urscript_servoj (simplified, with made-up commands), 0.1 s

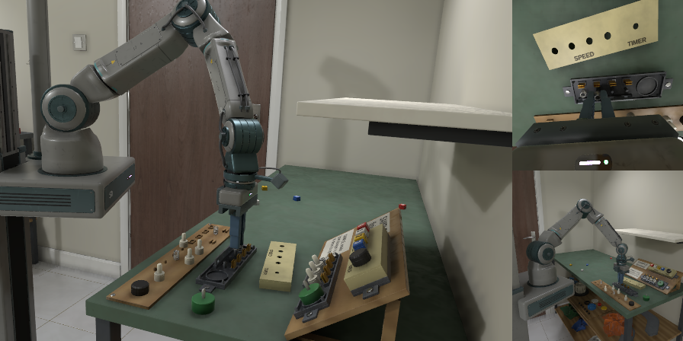R joints 0 50 -41 108 48 41 -47, 483 -248 840, 0 0 -100, -37 -93 0, 11. Torso joints 536. Base. Camera 451 -1057 1164, 8 98 -20, 100 -7 6
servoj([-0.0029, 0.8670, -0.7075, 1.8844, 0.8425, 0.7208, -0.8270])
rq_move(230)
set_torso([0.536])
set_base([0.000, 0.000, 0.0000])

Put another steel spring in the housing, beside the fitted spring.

servoj([-0.0006, 0.8703, -0.7039, 1.8836, 0.8449, 0.7181, -0.8288])
rq_move(238)
set_base([0.000, 0.000, 0.0003])
